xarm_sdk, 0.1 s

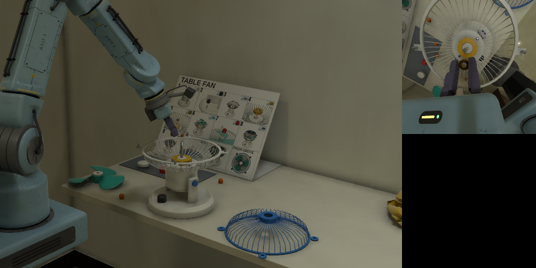R 508 -113 228, 31 -33 -89, -73 -68 0, 19. Camera -748 -1129 735, 77 56 -30, 60 -80 2
arm.set_servo_cartesian([507.5, -113.2, 228.3, -180.0, -27.1, -47.0])
arm.set_gripper_position(219)

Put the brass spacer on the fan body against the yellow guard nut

arm.set_servo_cartesian([511.6, -118.0, 226.8, -180.0, -27.1, -47.0])
arm.set_gripper_position(0)
